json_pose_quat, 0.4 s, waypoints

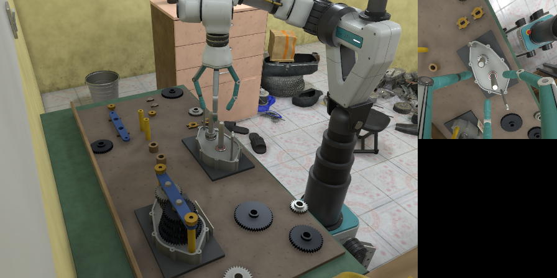R 509 -9 1028, 0 0 -100, -58 81 0, 72, tips 0 -43 199, 37 21 199, -36 21 200. Base. Camera 871 829 1563, -31 -76 -57, -93 37 1
{"arm": {"position": [0.509, -0.009, 1.028], "rotation": [0.002, 0.304, -0.953, 0.000], "gripper": 0.072, "thumb": [0.000, -0.043, 0.199], "index": [0.037, 0.021, 0.199], "middle": [-0.036, 0.021, 0.200]}, "base": [0.000, 0.000, 0.000]}

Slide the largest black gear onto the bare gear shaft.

{"arm": {"position": [0.512, 0.097, 1.027], "rotation": [0.001, 0.305, -0.952, 0.000], "gripper": 0.112, "thumb": [0.000, -0.062, 0.200], "index": [0.054, 0.032, 0.199], "middle": [-0.054, 0.031, 0.200]}}
